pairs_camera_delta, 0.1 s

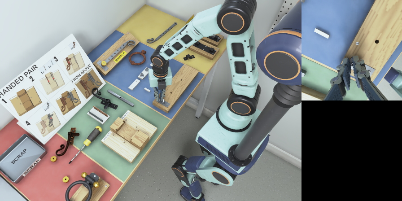R 42 -17 1214, 1 56 83, 99 -12 7, 8. Base. Camera 1045, -1 -55 -83

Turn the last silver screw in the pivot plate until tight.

position x=-2 y=+1 z=-1 rotation rx=-0.1 ry=-12.4 rz=-18.8 grip=+14 | base forward=+0 left=+0 turn_left=+0.0
